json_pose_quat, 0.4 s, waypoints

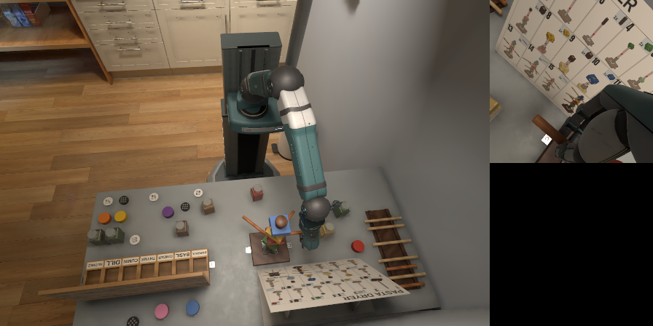R 610 120 194, -46 2 -89, 89 3 -46, 6, tips 15 36 124, 22 57 125, 4 57 126. Base. Camera 846 -148 1115, -50 8 -86, 11 99 3
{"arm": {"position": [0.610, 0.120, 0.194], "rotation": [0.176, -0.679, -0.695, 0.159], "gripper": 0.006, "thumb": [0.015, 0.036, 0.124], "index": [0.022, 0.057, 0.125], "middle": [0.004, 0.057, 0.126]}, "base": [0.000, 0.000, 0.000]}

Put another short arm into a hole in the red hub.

{"arm": {"position": [0.611, 0.115, 0.194], "rotation": [0.171, -0.680, -0.695, 0.158], "gripper": 0.000, "thumb": [0.015, 0.054, 0.117], "index": [0.020, 0.045, 0.120], "middle": [0.004, 0.050, 0.122]}}
